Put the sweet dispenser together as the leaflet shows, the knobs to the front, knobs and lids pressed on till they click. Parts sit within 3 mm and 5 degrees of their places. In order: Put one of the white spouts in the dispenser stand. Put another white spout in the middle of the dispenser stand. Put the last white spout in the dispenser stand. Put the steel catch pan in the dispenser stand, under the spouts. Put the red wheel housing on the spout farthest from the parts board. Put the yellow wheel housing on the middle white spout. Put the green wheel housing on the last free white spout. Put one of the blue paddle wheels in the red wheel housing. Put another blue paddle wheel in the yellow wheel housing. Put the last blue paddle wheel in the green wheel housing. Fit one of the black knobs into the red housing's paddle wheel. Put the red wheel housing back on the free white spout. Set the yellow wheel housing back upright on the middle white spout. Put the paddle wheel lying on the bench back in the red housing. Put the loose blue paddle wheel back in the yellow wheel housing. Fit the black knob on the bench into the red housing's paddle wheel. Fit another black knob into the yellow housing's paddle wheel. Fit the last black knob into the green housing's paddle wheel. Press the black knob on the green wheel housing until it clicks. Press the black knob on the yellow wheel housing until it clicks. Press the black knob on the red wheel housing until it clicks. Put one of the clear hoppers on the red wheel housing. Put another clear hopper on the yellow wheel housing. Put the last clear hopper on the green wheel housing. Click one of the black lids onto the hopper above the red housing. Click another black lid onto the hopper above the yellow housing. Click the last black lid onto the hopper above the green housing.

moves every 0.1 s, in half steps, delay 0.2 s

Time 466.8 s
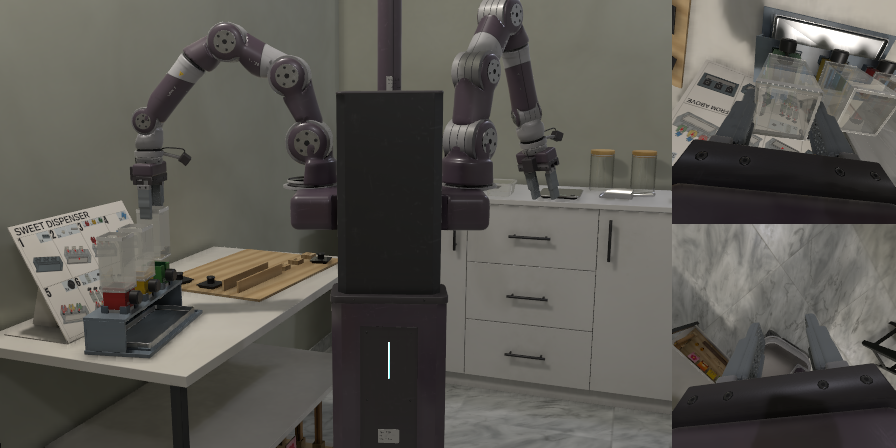C511 R639582750529595511565489425048e599468718 L387586712500600500481500402058e438482707

L501520499499498501500
L501524499
L503520500
L501516501
L500512500
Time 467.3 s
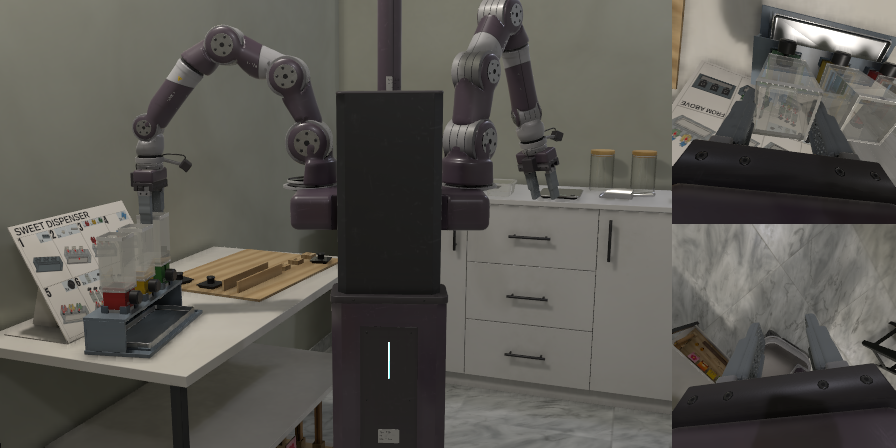C511 R639582750529595511565489425048e599468718 L387591712499600500482499402058e436484708

L501506499
L501502499
hold
hold
L501500499500500500513
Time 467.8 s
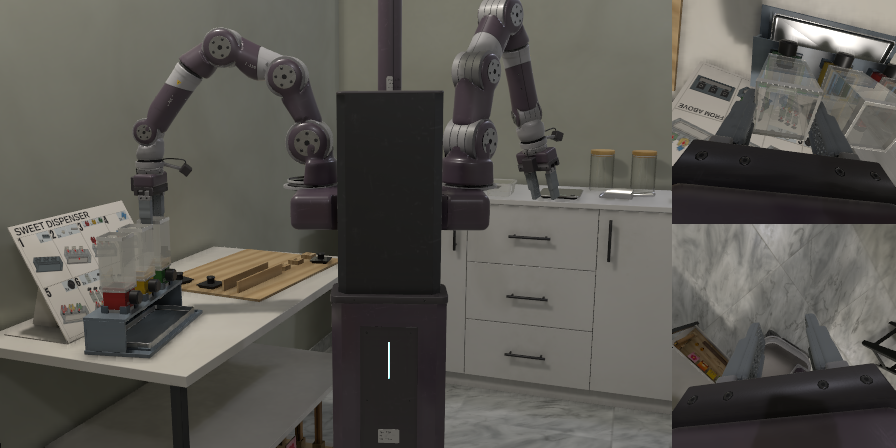C511 R639582750529595511565489425048e599468718 L387593712499600500482500402058e435485708

L501496499
L501480499
L500462500
L501448499
L503444503
